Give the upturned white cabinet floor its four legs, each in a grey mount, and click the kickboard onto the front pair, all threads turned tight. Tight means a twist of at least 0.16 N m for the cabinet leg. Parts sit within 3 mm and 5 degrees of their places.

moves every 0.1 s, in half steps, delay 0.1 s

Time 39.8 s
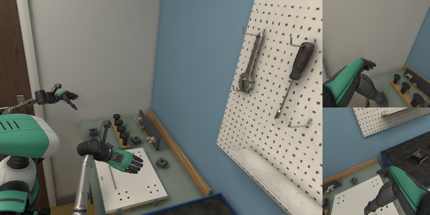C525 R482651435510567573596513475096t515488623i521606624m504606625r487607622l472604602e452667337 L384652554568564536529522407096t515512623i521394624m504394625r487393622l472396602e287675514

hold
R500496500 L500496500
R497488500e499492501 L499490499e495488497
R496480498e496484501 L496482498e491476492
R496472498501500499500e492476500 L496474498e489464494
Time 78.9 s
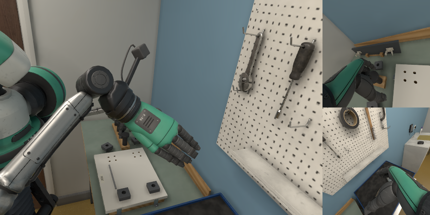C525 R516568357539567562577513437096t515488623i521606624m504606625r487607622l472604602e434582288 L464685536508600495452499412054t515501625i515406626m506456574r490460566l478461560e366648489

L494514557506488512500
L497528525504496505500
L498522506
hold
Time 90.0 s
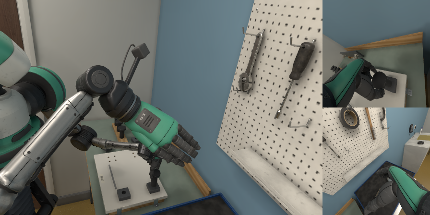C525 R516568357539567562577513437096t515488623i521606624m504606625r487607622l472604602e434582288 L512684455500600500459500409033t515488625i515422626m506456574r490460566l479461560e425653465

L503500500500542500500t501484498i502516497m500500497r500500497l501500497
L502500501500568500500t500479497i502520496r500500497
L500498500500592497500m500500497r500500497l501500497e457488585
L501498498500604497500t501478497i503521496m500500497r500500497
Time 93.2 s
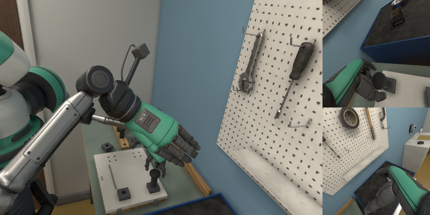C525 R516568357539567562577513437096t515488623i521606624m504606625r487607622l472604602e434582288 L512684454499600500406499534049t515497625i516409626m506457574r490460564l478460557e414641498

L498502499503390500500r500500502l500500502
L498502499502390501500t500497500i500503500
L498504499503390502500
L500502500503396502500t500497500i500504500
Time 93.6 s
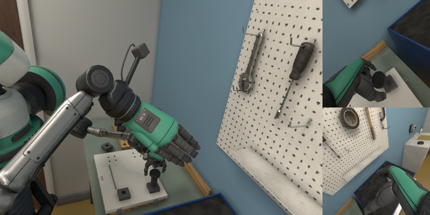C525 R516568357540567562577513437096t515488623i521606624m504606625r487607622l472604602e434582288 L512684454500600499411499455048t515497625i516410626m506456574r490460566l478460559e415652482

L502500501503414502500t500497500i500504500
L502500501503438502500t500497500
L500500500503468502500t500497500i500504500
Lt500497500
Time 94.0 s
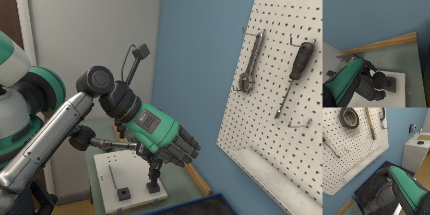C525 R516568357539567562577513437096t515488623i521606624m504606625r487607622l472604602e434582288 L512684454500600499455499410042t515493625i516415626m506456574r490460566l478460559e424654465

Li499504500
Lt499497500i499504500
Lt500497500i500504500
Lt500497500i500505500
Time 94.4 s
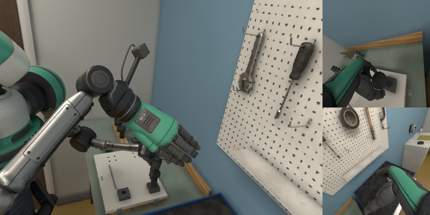C525 R516568357540567562577513437096t515488623i521606624m504606625r487607622l472604602e434582288 L512684454500600500459500409037t515490625i515420626m506456574r490460566l478460559e425654464

L500500500500508500500t500497500i500505500
L500500500500532500500t500501500i500502500e483500534
L502498501498560499500t500492499i501509498m500500499r500500499l501500499
L502498501498586499500t500484498i502516497m500500497r500500497l501500497
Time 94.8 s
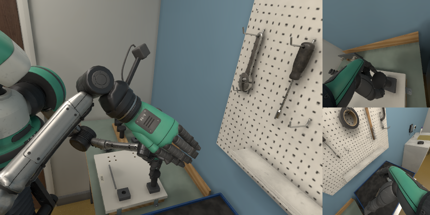C525 R516568357539567563577513437096t515488623i521606624m504606625r487607622l472604602e434582288 L512684454499600501450500413034t515488625i515422626m506456574r490460566l478460559e423654467

L502498501498602499500t501479497i503520496
L503496500500608497500i502519496m500500497r500500497l501500497e462470595
L502496497498608496500t500478496i502521495m500500497r500500497
L502496497497608498500m500500497l500500498
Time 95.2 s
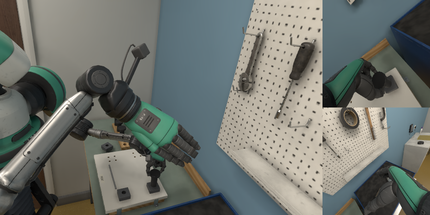C525 R516568357539567563577513437096t515488623i521606624m504606625r487607622l472604602e434582288 L513685454499600501405499467031t516487625i515424625m506456571r490460563l479460556e415650484

L501496498497608498500m500500497r500500497l500500498
L501496498497608498500
L500496497497608498500i503521496m500500497r500499497l500499498
L498496499497608498500
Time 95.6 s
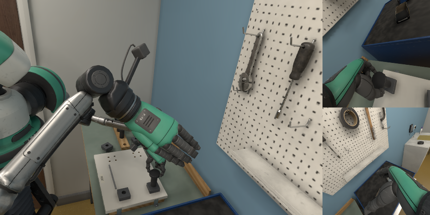C525 R516568357540567562577513437096t515488623i521606624m504606625r487607622l472604602e434582288 L512685453499600501411498546031t515486624i514424625m506456567r490460560l479460554e415639498

L498496499497608498500m500500497r500499498l500499498
L500496497497610498500
L498496496497610498500
L498498496498610499500m500499499r500499499l500499499
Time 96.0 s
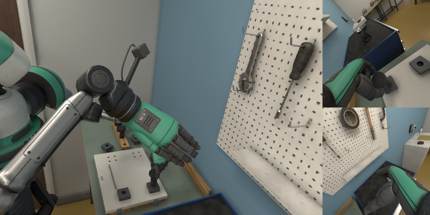C525 R516568357540567562577513437096t515488623i521606624m504606625r487607622l472604602e434582288 L512685453500600501472499596031t515486624i515424626m506456564r490459557l478459552e428635495

L497498498498604499500
L497498498500588500500
L497498498500564500500t500486498i501514497
L499498502499534502500t500497500i500503500
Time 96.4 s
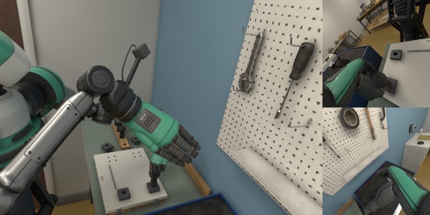C525 R516568357539567562577513437096t515488623i521606624m504606625r487607622l472604602e434582288 L512686454501600501545499590031t515486624i515424626m506455563r490458556l478458551e445628482

L499496504499502502500t500501500i500499500
L500494503500470503500t500501500i500498500
L500496500500442503500t500501500i500498500
L498496499500416500500t500502500i500498500
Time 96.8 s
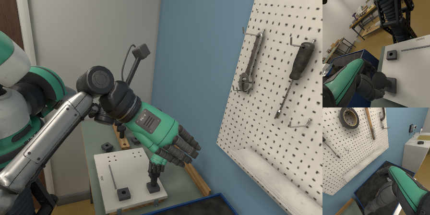C525 R516568357539567562577513437096t515488623i521606624m504606625r487607622l472604602e434582288 L512685454500600500549500587035t515489624i515422626m506455563r490458556l478458551e446627481

L498496499500398500500t500506500i500492500m500501503r500501502l500501502
L500496500499390502500t500510500i500488500m500501507r500503503
L501498498499390502500t500506500m500502507r500501506l501502506
L503498500500394500500m500500506l501501503
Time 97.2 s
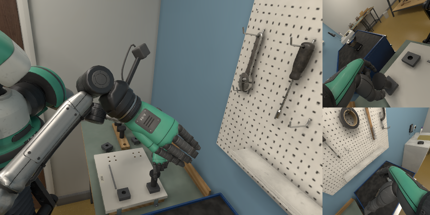C525 R516568357539567563577513437096t515488623i521606624m504606625r487607622l472604602e434582288 L512685454499600501480499598044t515495624i515414626m506456566r490460558l478459552e430634494

L503500500500396500500i500499500m500500504r500500503
L502500501500396500500m500499503r500500502l500500502
L502500501500396500500m500500502r500500502
L500500503500396500500r500500502
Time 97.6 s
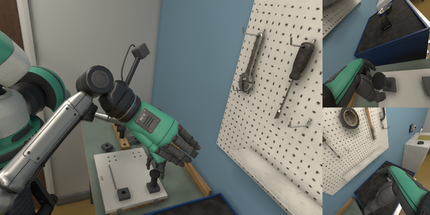C525 R516568357539567563577513437096t515488623i521606624m504606625r487607622l472604602e434582288 L512685453499600501417499555049t515497624i515409626m506457573r490460563l479460556e416637500

L498500503502394501500r500500502l500500502
L497502500502392501500e505558423
L497502498503390500500t500497500l501501502
L498504499503390502500t500495500i500503500
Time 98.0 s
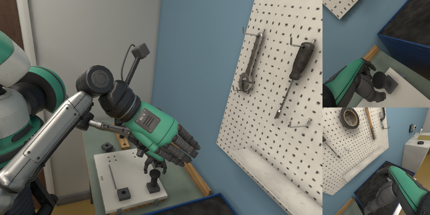C525 R516568357539567562577513437096t515488623i521606624m504606625r487607622l472604602e434582288 L512684454500600499402499480049t515497624i515409626m506457574r490460566l478460559e414647490

L500504500503394502500t500495500
L500502500503410502500t500495500i500503500
L500502500502430504500t500496500i500503500
L500500500502460504500t500496500i500503500
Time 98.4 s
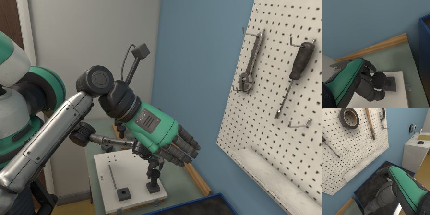C525 R516568357540567562577513437096t515488623i521606624m504606625r487607622l472604602e434582288 L512685454501600499443500418042t515492624i515412626m506457574r490460566l479461560e422653471

L498500499t500496500i500503500
L497500500502498501500t500496500i500503500
Li500503500
Lt500502500i500504500
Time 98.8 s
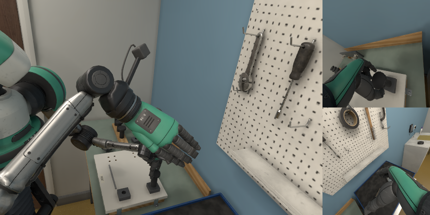C525 R516568357539567562577513437096t515488623i521606624m504606625r487607622l472604602e434582288 L512685454500600500459500409036t515487624i515416626m506457574r490460566l479461560e425653466

Li500504500
L500500500500508500500i500504500
L502500501500532500500i500505500e485498536
L502500501498560499500i500506500
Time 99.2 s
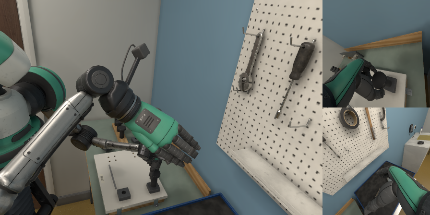C525 R516568357539567562577513437096t515488623i521606624m504606625r487607622l472604602e434582288 L512685454500600500457500410035t515489624i515420626m506457574r490460566l479461560e425653466

L502496501498584499500t501495500i501504499l500500499
L501496498498600499500t501486499i502510498m500500498r500499498l500500498
L503496500500606497500t501479497i502516496m500500497r500500497l500500497e463466594
L504498498500608497500t500480497i502519496m500500497r500500497
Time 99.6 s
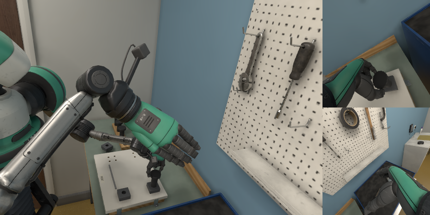C525 R516568357539567563577513437096t515488623i521606624m504606625r487607622l472604602e434582288 L512685454499600501414499448031t516487624i515424625m506457574r490460565l479461559e417651481

L502498497497608498500t500479497i502521496m500500497r500500497l501500497
L502496497497608498500m500500497r500500497
L501498498497606498500m500500497r500500497l501499498
L500498497497602498500m500500497r500500497l500500498
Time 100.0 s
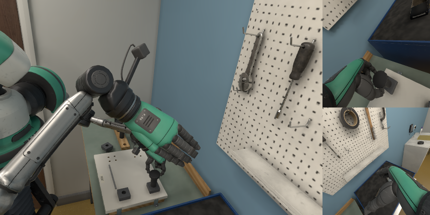C525 R516568357539567562577513437096t515488623i521606624m504606625r487607622l472604602e434582288 L513685453499600501404499526030t515486624i515425625m506457569r491460561l479461555e415640498

L500498497497602498500
L500498497497604498500t501479496m500500497r499499498l500500498
L498498496497604498500
L497498498498606499500
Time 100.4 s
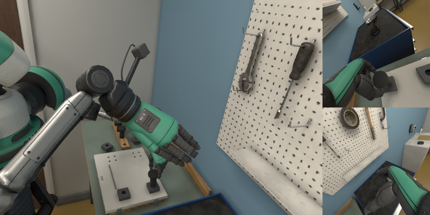C525 R516568357540567562577513437096t515488623i521606624m504606625r487607622l472604602e434582288 L512686453499600501449499586030t515486624i515425625m506456566r490460558l479461553e423634499

L497498498498608499500i503521495m500499498r500499499l500499499
L497500498498606499500
L496500499498590499500
L496502499498570499500t501485498i502516497r500499499
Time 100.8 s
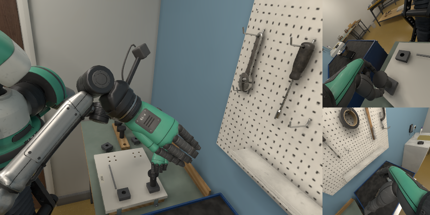C525 R516568357540567562577513437096t515488623i521606624m504606625r487607622l472604602e434582288 L512686453500600500525500597030t515485624i515425626m506456563r490459557l478460552e441630487

L498500503500540500500t500495500i500505500r499500500
L501500506502508501500t501500500i500499500r500501500
L501498506500474500500t500501500i500499500
L499498502500446500500t500501500i500498500
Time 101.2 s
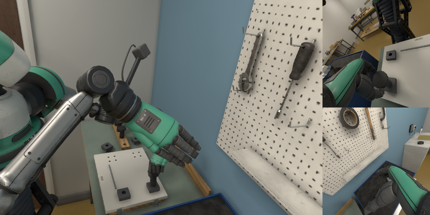C525 R516568357539567562577513437096t515488623i521606624m504606625r487607622l472604602e434582288 L512686454500600500554500584032t515487624i515424626m506455563r490459557l478459552e448626480

L497498500502420501500t500502500i500498500
L500498500500402503500t500505500i500493500m500501502r500500501l500501501
L500498500499394502500t500510500i500488499m500501506r500500504l501502503
L501498498500392500500i500489499r500501504l500501505
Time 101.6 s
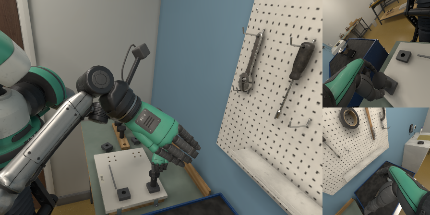C525 R516568357539567563577513437096t515488623i521606624m504606625r487607622l472604602e434582288 L512685454499600501503499600037t515490624i515420626m506456563r490460557l478460552e435632491

L503498500500392500500t500504500m500500506r500500506
L503498500500394500500i500498500m500500505l500500502
L502498501500396500500m500500504r500499503l501500502e445526508
L502498501501394498500m500500503r500500502
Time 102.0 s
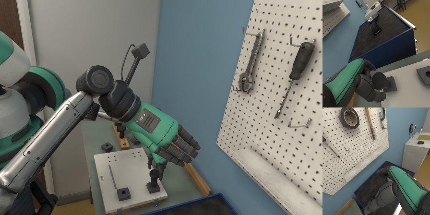C525 R516568357539567563577513437096t515488623i521606624m504606625r487607622l472604602e434582288 L512685453498600501430498572049t515497624i515409625m506457571r490460564l478461557e420635500

L500500503501392498500l500500502e471550462
L499500502503392500500
L497502500502392501500l500500501
L498502499503392500500t500497500i500503500
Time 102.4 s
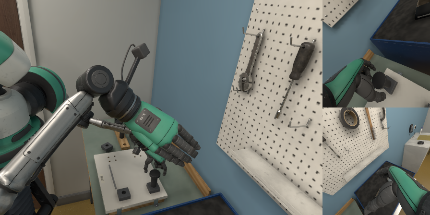C525 R516568357539567562577513437096t515488623i521606624m504606625r487607622l472604602e434582288 L512685454499600500400499500049t514497624i515409625m506457574r490460566l478461559e413645493

L498502499504392501500t500495500i500506500
L500502500503394502500t500495500
L500500500503408502500t500495500i500506500
L500500500503428502500t500495500i500506500
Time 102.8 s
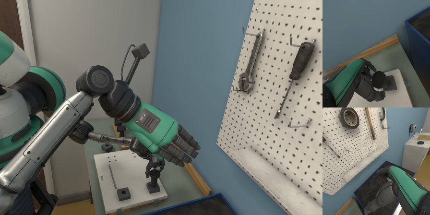C525 R516568357540567562577513437096t515488623i521606624m504606625r487607622l472604602e434582288 L512685454500600499430499428042t515493624i515414625m506457574r490460566l479461559e419653474

L500500500502458501500i500505500
Lt500496500i500505500
L499500502502498501500t500497500i500505500
Lt500496500i501500500
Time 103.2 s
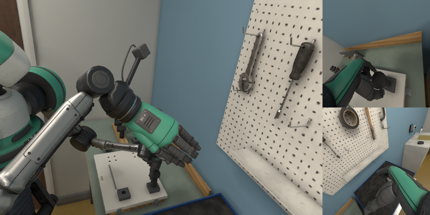C525 R516568357539567562577513437096t515488623i521606624m504606625r487607622l472604602e434582288 L512685454500600500459500409034t514488624i515421625m506457574r490460566l479461559e424653465

L500498500500504500500t501495500i501505500m500500499
L500498500500524500500t501487499i502513499m500500497r500500498l500499498
L502500501500550500500t501480497i502521496r500500497l501500497e476498551
L502498501498576499500m500500497l501499497
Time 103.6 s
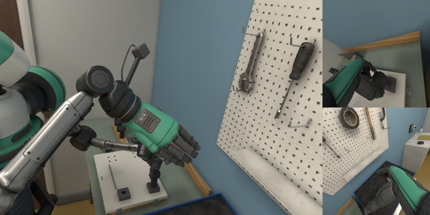C525 R516568357539567562577513437096t515488623i521606624m504606625r487607622l472604602e434582288 L512685454500600500452500412032t515487624i515422626m506457573r490460565l478461559e423654466

L502498501498596499500t501478496i502521495m500500497r500500497l501499498
L503498500498606499500i502521496m500500497r500500497l500500498
L504496498498608499500m500500497l500500498e471460590
L502496497498606496500m500500497r500500497l500500498
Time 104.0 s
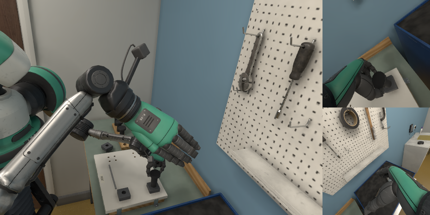C525 R516568357539567563577513437096t515488623i521606624m504606625r487607622l472604602e434582288 L513685454499600501408499460031t515486624i515423625m506457569r490460561l479460555e416651483

L501496496498606496500
L501498496497606498500m500500497r500499497l500499498
L500496497497606498500
L500496497497606498500
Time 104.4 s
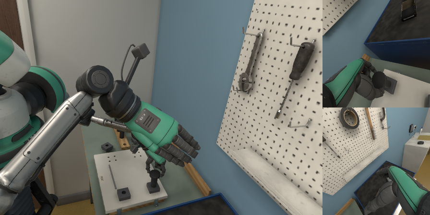C525 R516568357540567562577513437096t515488623i521606624m504606625r487607622l472604602e434582288 L512686453499600501407499538031t515485624i514423625m506457566r491460558l479460553e415640498

L500496497497608498500m500499498r499499499l500499499
L500498497497608498500
L498498496497608498500
L498498496498608499500t500479496m500499500r500498499
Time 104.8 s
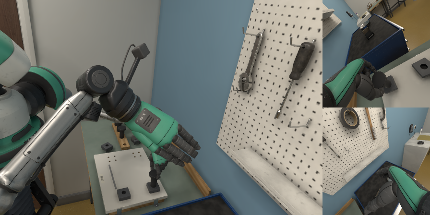C525 R516568357540567562577513437096t515488623i521606624m504606625r487607622l472604602e434582288 L512686454500600501462499593031t515485624i514423625m506456563r490459557l478458551e426634497

L496498495498606499500
L496500495497592500500
L497500498499572502500t500483498i502517497
L497498500500542500500t501493499i501506499
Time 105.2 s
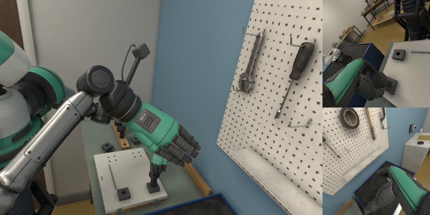C525 R516568357540567562577513437096t515488623i521606624m504606625r487607622l472604602e434582288 L512686454500600500536500593032t515486624i515424626m506455563r490457556l478458551e443629484

L499496504500512500500t501500500i500499500
L499496504500480503500t501501500i500498500
L499496502500450503500t500501500i500498500
L500496497499424502500t500502500i500498500
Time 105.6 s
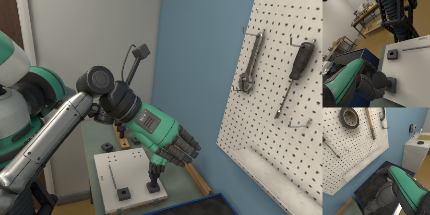C525 R516568357539567562577513437096t515488623i521606624m504606625r487607622l472604602e434582288 L512686454500600501546499589035t515488624i515421626m506455563r490457556l478458551e446627482

L500496497499404502500t500504500i500495500m500501501r500501501l500500501
L500498500500394500500t500509500i500490500m500501505r500500503l501502503
L500498500500392500500i500491500m500502507r500501504l501503504
L501498498500396500500t500504500m500501507r500503505l501502505
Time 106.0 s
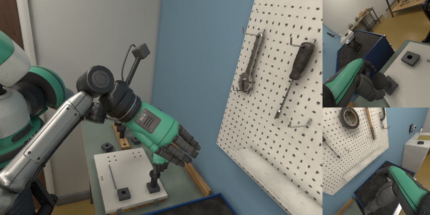C525 R516568357539567563577513437096t515488623i521606624m504606625r487607622l472604602e434582288 L512686454499600501482499598042t515493624i514415626m506456565r490458557l478459552e430634494

L503498500500398500500m500500506r500502506l500501504
L503500502500398500500l500500503
L502500501500398500500r500499503
L502500501500398500500m500500501r500500502l500500502
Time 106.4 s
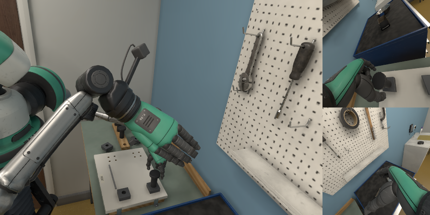C525 R516568357539567563577513437096t515488623i521606624m504606625r487607622l472604602e434582288 L512685454499600501418499557048t515497624i515410626m506457573r490460564l479461558e417636501

L499502502500396500500
L497502500502394501500
L496500499502392501500t500498500
L497502498503392502500t500494500i500504500
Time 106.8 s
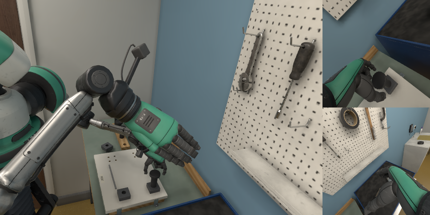C525 R516568357539567562577513437096t515488623i521606624m504606625r487607622l472604602e434582288 L512685454499600499401499484048t515497624i515410626m506457574r490460566l478461560e414645493

L500504500503392502500
L500504500503406502500t500495500i500504500
L500502500503424502500t500496500i500504500
L500500500502452504500t500496500i500504500
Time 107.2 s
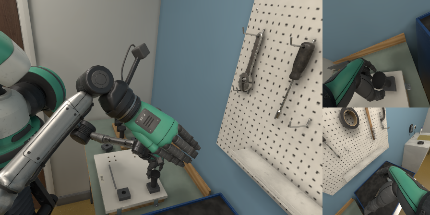C525 R516568357540567562577513437096t515488623i521606624m504606625r487607622l472604602e434582288 L512686454501600499440500420041t515491624i515414626m506457574r490460566l478461560e422652473

L498500499t500496500i500504500
L497500500502496501500t500497500i500505500
Lt500501500i500505500
Lt500502500i500505500
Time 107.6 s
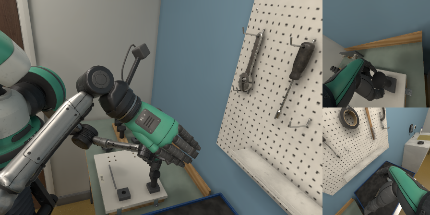C525 R516568357539567562577513437096t515488623i521606624m504606625r487607622l472604602e434582288 L512686454500600500459500409034t515487624i515419626m506457574r490460566l478461560e425652467

L500500500500504500500i500505500
L503500500500532500500t500496500
L503500500500570500500t501488499i502510498m500500498r500500498l501499498
L500500500498590499500t501480498i503517497m500500497r500500497
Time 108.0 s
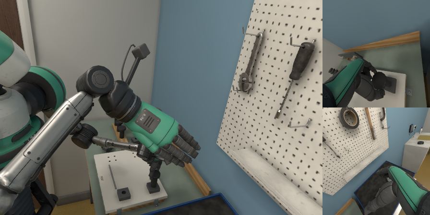C525 R516568357539567562577513437096t515488623i521606624m504606625r487607622l472604602e434582288 L512686454500600500450500413034t515489624i514423626m506457574r490460566l478461560e424652469

L500498500498594499500t501479497i503520496m500500497r500500497l501500497e459478589
L502498501498596499500t501478497i502521496m500500497r500500497l500500497
L504498501498596499500i502521495m500500497r500500497
L504496498498596499500m500500497r500500497l500500498
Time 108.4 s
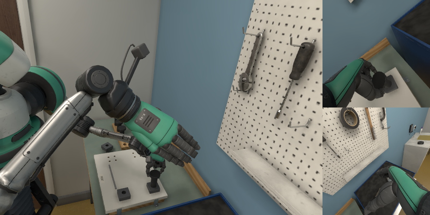C525 R516568357539567562577513437096t515488623i521606624m504606625r487607622l472604602e434582288 L512686454499600501406499465031t516487624i515424625m506456570r490460562l479461556e416648487

L504496498497596498500m500500497r500500497l501499498
L502498497497596498500
L501498498497594498500m500500497r500499497l500499498
L501498498497580498500
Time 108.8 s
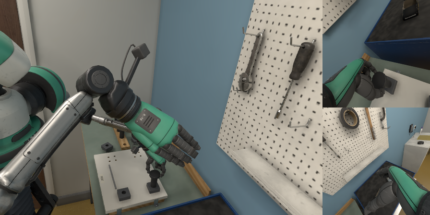C525 R516568357539567562577513437096t515488623i521606624m504606625r487607622l472604602e434582288 L513686454499600501407498536031t515487625i515425625m507456567r490460559l479460554e416638499

L500498497497562498500
L498498496497552498500m500499498r499499499l500499499
L499498494498550499500
L498498496498552499500
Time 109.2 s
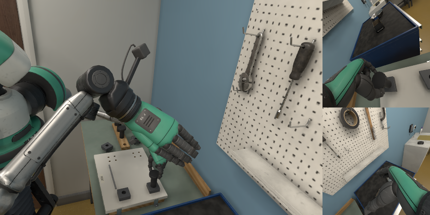C525 R516568357539567562577513437096t515488623i521606624m504606625r487607622l472604602e434582288 L512687453499600501436499577031t515487625i515425625m507456564r490459557l478459552e421634500

L498500496498552499500r500498499l500500499
L500500497498550499500
L498498499498550499500
L497498498498552499500
